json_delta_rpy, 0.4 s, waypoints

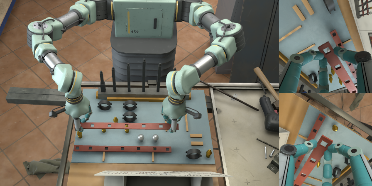R 591 -226 167, 0 3 -100, -100 -2 -1, 16, tips 0 -28 147, 10 8 143, -2 7 145. L 582 120 168, 1 -3 -100, 100 3 1, 16, tips 0 28 147, 9 -8 143, -3 -7 145. Base. Camera 1276 20 1186, -64 -2 -77, -4 100 0

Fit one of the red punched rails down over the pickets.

{"right": {"position": {"x": -134.9, "y": 31.4, "z": 90.4}, "rotation": {"roll": 1.7, "pitch": 0.4, "yaw": 0.0}, "grip": 0.01, "thumb": {"thumb_x": 0.0, "thumb_y": 17.6, "thumb_z": -6.8}, "index": {"index_x": -8.8, "index_y": -6.9, "index_z": -5.3}, "middle": {"middle_x": 13.0, "middle_y": -14.0, "middle_z": -11.2}}, "left": {"position": {"x": -135.9, "y": 32.5, "z": 91.0}, "rotation": {"roll": -1.1, "pitch": 0.6, "yaw": 0.0}, "grip": 0.01, "thumb": {"thumb_x": 0.0, "thumb_y": -16.9, "thumb_z": -6.7}, "index": {"index_x": -9.2, "index_y": 7.7, "index_z": -6.5}, "middle": {"middle_x": 12.6, "middle_y": 13.2, "middle_z": -11.2}}}
